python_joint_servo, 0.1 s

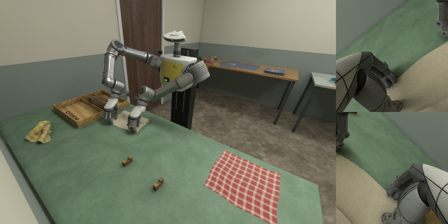R joints 109 37 -122 81 -96 28 -117, 715 -54 836, 1 0 -100, 96 26 1, 35, tips 14 25 134, 25 77 135, 6 76 135, -12 77 132. L joints 96 50 -111 114 47 -61 111, 680 126 836, 1 0 -100, -99 -13 -1, 35, tips 14 -25 134, 25 -77 135, 6 -77 135, -12 -77 132. Torso joints 604. Base. Camera 1195 766 1410, -70 -52 -50, -61 79 3
right.servo_j([1.898, 0.648, -2.135, 1.421, -1.683, 0.490, -2.034])
right.gripper.move(0.035)
right.move_thumb(0.014, 0.025, 0.134)
right.move_index(0.025, 0.077, 0.135)
right.move_middle(0.006, 0.076, 0.135)
right.move_ring(-0.012, 0.077, 0.132)
left.servo_j([1.679, 0.879, -1.940, 1.984, 0.812, -1.057, 1.934])
left.gripper.move(0.035)
left.move_thumb(0.014, -0.025, 0.134)
left.move_index(0.025, -0.077, 0.135)
left.move_middle(0.006, -0.077, 0.135)
left.move_ring(-0.012, -0.077, 0.132)
torso.move(0.604)
base.move(0.000, 0.000, 0.000)

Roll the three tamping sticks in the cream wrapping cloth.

right.servo_j([1.894, 0.645, -2.136, 1.417, -1.682, 0.489, -2.035])
right.gripper.move(0.033)
right.move_thumb(0.014, 0.027, 0.134)
right.move_index(0.025, 0.075, 0.135)
right.move_middle(0.006, 0.074, 0.135)
right.move_ring(-0.012, 0.074, 0.132)
left.servo_j([1.676, 0.877, -1.940, 1.980, 0.814, -1.054, 1.932])
left.gripper.move(0.033)
left.move_thumb(0.014, -0.027, 0.134)
left.move_index(0.025, -0.075, 0.135)
left.move_middle(0.006, -0.076, 0.135)
left.move_ring(-0.012, -0.074, 0.132)
